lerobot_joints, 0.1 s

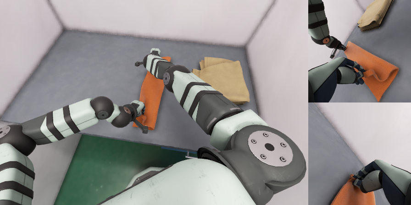R joints 76 5 25 22 31 11 -4, 730 -329 845, 29 -20 -93, 78 -51 36, 0, tips 11 31 103, 18 40 105, 4 42 105, -11 38 102. L joints 72 11 87 105 55 43 -60, 403 -98 887, 1 0 -100, -70 72 -1, 0, tips 13 -48 101, 20 -52 105, 4 -31 99, -10 -40 102. Torso joints 794. Base. Head -26 60. Camera 115 -30 1509, 44 -22 -87, -44 -90 0
{"right_j1.pos": 76.1, "right_j2.pos": 5.4, "right_j3.pos": 25.0, "right_j4.pos": 22.3, "right_j5.pos": 30.7, "right_j6.pos": 10.9, "right_j7.pos": -3.8, "right_grip.pos": 0, "right_thumb_x.pos": 10.9, "right_thumb_y.pos": 31.1, "right_thumb_z.pos": 103.3, "right_index_x.pos": 18.3, "right_index_y.pos": 40.4, "right_index_z.pos": 104.9, "right_middle_x.pos": 3.5, "right_middle_y.pos": 41.6, "right_middle_z.pos": 105.4, "right_ring_x.pos": -11.0, "right_ring_y.pos": 38.3, "right_ring_z.pos": 102.4, "left_j1.pos": 72.4, "left_j2.pos": 11.2, "left_j3.pos": 87.3, "left_j4.pos": 105.2, "left_j5.pos": 55.4, "left_j6.pos": 43.3, "left_j7.pos": -59.5, "left_grip.pos": 0, "left_thumb_x.pos": 13.3, "left_thumb_y.pos": -47.7, "left_thumb_z.pos": 100.6, "left_index_x.pos": 20.3, "left_index_y.pos": -52.0, "left_index_z.pos": 105.4, "left_middle_x.pos": 4.2, "left_middle_y.pos": -30.7, "left_middle_z.pos": 99.4, "left_ring_x.pos": -10.4, "left_ring_y.pos": -40.5, "left_ring_z.pos": 102.4, "t1.pos": 793.6, "forward.pos": 0.0, "left.pos": 0.0, "turn_left.pos": 0.0, "pan.pos": -25.8, "tilt.pos": 60.2}

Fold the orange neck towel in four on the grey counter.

{"right_j1.pos": 75.8, "right_j2.pos": 5.3, "right_j3.pos": 25.0, "right_j4.pos": 22.0, "right_j5.pos": 30.7, "right_j6.pos": 10.7, "right_j7.pos": -3.8, "right_grip.pos": 0, "right_thumb_x.pos": 18.9, "right_thumb_y.pos": 68.6, "right_thumb_z.pos": 79.6, "right_index_x.pos": 14.0, "right_index_y.pos": 15.7, "right_index_z.pos": 89.1, "right_middle_x.pos": 4.5, "right_middle_y.pos": 28.6, "right_middle_z.pos": 98.0, "right_ring_x.pos": -11.0, "right_ring_y.pos": 38.2, "right_ring_z.pos": 102.3, "left_j1.pos": 71.3, "left_j2.pos": 12.5, "left_j3.pos": 85.5, "left_j4.pos": 104.6, "left_j5.pos": 51.3, "left_j6.pos": 43.6, "left_j7.pos": -62.9, "left_grip.pos": 0, "left_thumb_x.pos": 18.9, "left_thumb_y.pos": -75.7, "left_thumb_z.pos": 78.4, "left_index_x.pos": 16.0, "left_index_y.pos": -28.1, "left_index_z.pos": 94.0, "left_middle_x.pos": 4.5, "left_middle_y.pos": -28.1, "left_middle_z.pos": 97.4, "left_ring_x.pos": -10.4, "left_ring_y.pos": -41.1, "left_ring_z.pos": 102.5, "t1.pos": 793.6, "forward.pos": -0.2, "left.pos": -0.1, "turn_left.pos": 0.0, "pan.pos": -25.8, "tilt.pos": 60.2}
